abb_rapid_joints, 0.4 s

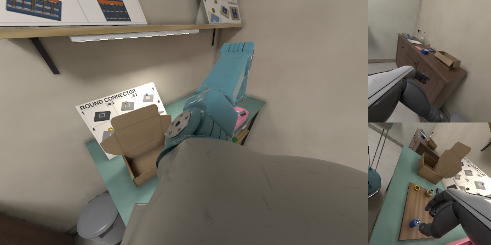R joints 55 120 -147 73 37 69 27, -42 -637 75, 0 0 -100, 97 23 0, 32, tips 15 23 124, 23 71 126, 6 70 125. L joints -11 17 8 144 33 -63 65, 416 194 145, 37 -77 -52, -86 -50 11, 96, tips 15 12 123, 21 -106 124, 4 -106 125. Torso joints 278. Base. Head -86 39. Camera 87 -85 563, 6 -77 -63, -100 -8 0
T_ROB_R: MoveAbsJ [54.7,119.7,-146.6,73.0,36.7,68.5,27.0], vmax, fine, tool0;
T_ROB_R: g_MoveTo 32.0;
T_ROB_R: Set_thumb [15.4,23.5,124.1];
T_ROB_R: Set_index [23.5,70.7,125.6];
T_ROB_R: Set_middle [6.4,70.3,125.4];
T_ROB_L: MoveAbsJ [-11.4,16.6,8.2,143.7,32.6,-62.9,65.0], vmax, fine, tool0;
T_ROB_L: g_MoveTo 96.0;
T_ROB_L: Set_thumb [15.1,11.9,123.1];
T_ROB_L: Set_index [21.2,-105.6,124.3];
T_ROB_L: Set_middle [4.1,-106.1,125.3];
Set_torso [277.9];
Set_base [0.0,0.0,0.0];
Set_head [-85.5,39.4];

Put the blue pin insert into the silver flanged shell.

T_ROB_R: MoveAbsJ [62.2,124.8,-146.7,74.5,31.1,62.6,32.9], vmax, fine, tool0;
T_ROB_R: g_MoveTo 31.9;
T_ROB_R: Set_thumb [15.4,23.6,124.1];
T_ROB_R: Set_index [23.5,70.6,125.6];
T_ROB_R: Set_middle [6.4,70.4,125.4];
T_ROB_L: MoveAbsJ [-11.5,16.6,8.2,143.6,32.5,-62.8,65.0], vmax, fine, tool0;
Set_base [-0.1,0.0,0.0];
